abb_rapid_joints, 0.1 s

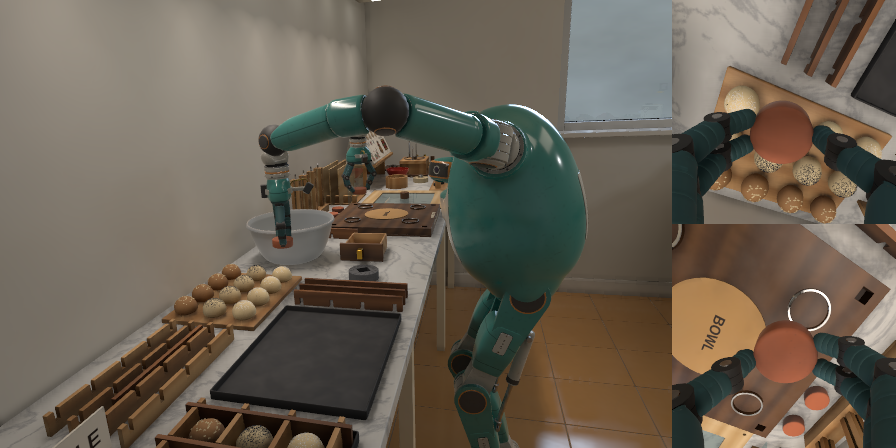R joints 88 68 -67 105 94 -94 23, 463 -241 1002, 2 -6 -100, 84 54 -1, 43, tips 0 -30 145, 12 30 147, -12 30 147. L joints 108 78 -104 84 -69 77 134, 508 384 998, -1 0 -100, -35 94 1, 43, tips 0 30 145, 12 -29 146, -12 -31 146. Torso joints 477. Base. Camera 52 1443 1327, 28 -93 -26, -96 -27 -6
T_ROB_R: MoveAbsJ [88.4,68.0,-67.0,104.7,93.6,-93.7,23.5], vmax, fine, tool0;
T_ROB_R: g_MoveTo 43.1;
T_ROB_R: Set_thumb [0.0,-30.1,145.1];
T_ROB_R: Set_index [11.5,30.2,146.6];
T_ROB_R: Set_middle [-11.5,29.9,146.6];
T_ROB_L: MoveAbsJ [108.1,77.6,-104.3,84.3,-69.3,77.3,133.5], vmax, fine, tool0;
T_ROB_L: g_MoveTo 43.0;
T_ROB_L: Set_thumb [0.0,29.9,144.7];
T_ROB_L: Set_index [11.5,-29.4,146.1];
T_ROB_L: Set_middle [-11.5,-30.9,146.4];
Set_torso [477.3];
Set_base [0.0,0.0,0.0];

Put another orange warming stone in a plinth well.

T_ROB_R: MoveAbsJ [88.5,68.1,-67.0,105.1,93.7,-93.8,23.8], vmax, fine, tool0;
T_ROB_R: g_MoveTo 28.5;
T_ROB_R: Set_thumb [0.0,-14.8,140.8];
T_ROB_R: Set_index [11.5,17.9,143.7];
T_ROB_R: Set_middle [-11.5,17.1,143.7];
T_ROB_L: MoveAbsJ [108.2,77.9,-104.4,84.7,-69.4,77.2,133.6], vmax, fine, tool0;
T_ROB_L: g_MoveTo 28.0;
T_ROB_L: Set_thumb [0.0,14.9,140.7];
T_ROB_L: Set_index [11.5,-17.8,143.4];
T_ROB_L: Set_middle [-11.5,-19.1,144.1];
Set_base [17.0,-16.3,0.5];
